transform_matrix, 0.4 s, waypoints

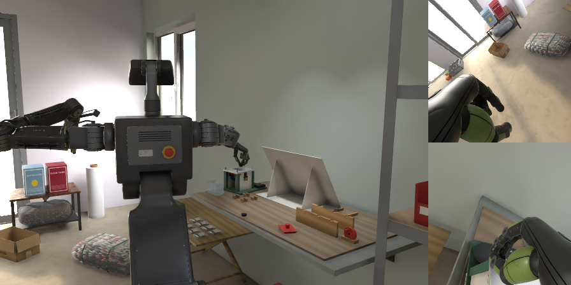R 616 -565 149, 2 0 -100, 7 -100 0, 3, tips 23 46 119, 24 60 125, 6 67 125, -10 40 60, -21 40 54. L 331 327 309, 0 1 -100, -94 -34 -1, 9, tips 15 -29 124, 15 -64 125, 7 -44 74, -10 -40 66, -22 -39 60. Base. Camera -1391 127 571, 96 -25 -14, -26 -97 0
right matrix: 0.997 0.073 0.024 0.616 0.073 -0.997 0.005 -0.565 0.024 -0.003 -1.000 0.149; gripper: 0.003; thumb: 0.023 0.046 0.119; index: 0.024 0.060 0.125; middle: 0.006 0.067 0.125; ring: -0.010 0.040 0.060; little: -0.021 0.040 0.054
left matrix: 0.335 -0.942 0.003 0.331 -0.942 -0.335 0.007 0.327 -0.005 -0.005 -1.000 0.309; gripper: 0.009; thumb: 0.015 -0.029 0.124; index: 0.015 -0.064 0.125; middle: 0.007 -0.044 0.074; ring: -0.010 -0.040 0.066; little: -0.022 -0.039 0.060
base: 0.000 0.000 0.000

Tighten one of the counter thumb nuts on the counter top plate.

right matrix: 0.998 0.062 0.007 0.614 0.062 -0.998 0.011 -0.564 0.008 -0.010 -1.000 0.148; gripper: 0.039; thumb: 0.015 0.020 0.124; index: 0.023 0.072 0.125; middle: 0.006 0.073 0.125; ring: -0.010 0.041 0.064; little: -0.021 0.040 0.058
left matrix: 0.333 -0.943 -0.001 0.330 -0.943 -0.333 0.004 0.328 -0.004 0.000 -1.000 0.309; thumb: 0.015 -0.030 0.124; little: -0.022 -0.040 0.059
base: 0.000 0.000 0.001
